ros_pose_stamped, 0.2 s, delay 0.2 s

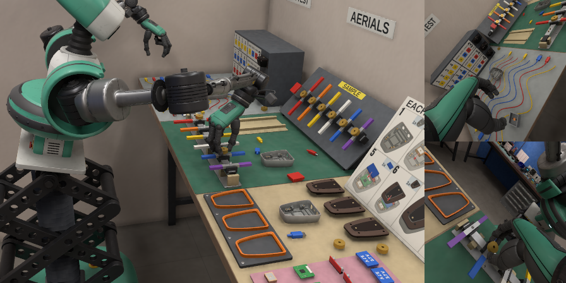R 466 -220 75, -1 1 -100, -96 -28 0, 20, tips 14 29 125, 24 64 126, 6 64 125, -10 40 66, -21 39 60. L 399 500 174, 0 1 -100, -90 43 0, 50, tips 15 -14 125, 24 -79 125, 7 -80 125, -10 -40 66, -21 -39 59. Base. Camera 64 -1384 670, 27 86 -42, 96 -28 4
right_pose: {position: {x: 0.4657, y: -0.2202, z: 0.0746}, orientation: {x: -0.800, y: 0.601, z: 0.005, w: 0.001}}
right_gripper: {position: 0.0204}
right_thumb: {thumb_x: 0.0144, thumb_y: 0.0291, thumb_z: 0.1245}
right_index: {index_x: 0.0242, index_y: 0.0645, index_z: 0.1257}
right_middle: {middle_x: 0.0064, middle_y: 0.0644, middle_z: 0.1252}
right_ring: {ring_x: -0.0097, ring_y: 0.0402, ring_z: 0.0661}
right_little: {little_x: -0.0214, little_y: 0.0386, little_z: 0.0596}
left_pose: {position: {x: 0.3988, y: 0.4998, z: 0.1737}, orientation: {x: -0.534, y: 0.845, z: 0.003, w: 0.001}}
left_gripper: {position: 0.0502}
left_thumb: {thumb_x: 0.0151, thumb_y: -0.0143, thumb_z: 0.1246}
left_index: {index_x: 0.0236, index_y: -0.0793, index_z: 0.1252}
left_middle: {middle_x: 0.0065, middle_y: -0.0797, middle_z: 0.1254}
left_ring: {ring_x: -0.0096, ring_y: -0.0403, ring_z: 0.0658}
left_little: {little_x: -0.0215, little_y: -0.0389, little_z: 0.0595}
base: {forward: 0.0000, left: 0.0000, turn_left: 0.000}

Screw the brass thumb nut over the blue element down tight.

right_pose: {position: {x: 0.4662, y: -0.2212, z: 0.0736}, orientation: {x: -0.590, y: 0.807, z: 0.004, w: 0.001}}
right_gripper: {position: 0.0031}
right_thumb: {thumb_x: 0.0165, thumb_y: 0.0472, thumb_z: 0.1182}
right_index: {index_x: 0.0228, index_y: 0.0570, index_z: 0.1222}
right_middle: {middle_x: 0.0063, middle_y: 0.0585, middle_z: 0.1217}
right_ring: {ring_x: -0.0097, ring_y: 0.0402, ring_z: 0.0613}
right_little: {little_x: -0.0204, little_y: 0.0402, little_z: 0.0549}
left_pose: {position: {x: 0.3989, y: 0.4997, z: 0.1736}, orientation: {x: -0.534, y: 0.845, z: 0.003, w: 0.001}}
left_gripper: {position: 0.0499}
left_thumb: {thumb_x: 0.0151, thumb_y: -0.0138, thumb_z: 0.1246}
left_middle: {middle_x: 0.0066, middle_y: -0.0797, middle_z: 0.1254}
left_ring: {ring_x: -0.0097, ring_y: -0.0402, ring_z: 0.0657}
left_little: {little_x: -0.0213, little_y: -0.0389, little_z: 0.0595}
base: {forward: 0.0000, left: -0.0001, turn_left: 0.000}
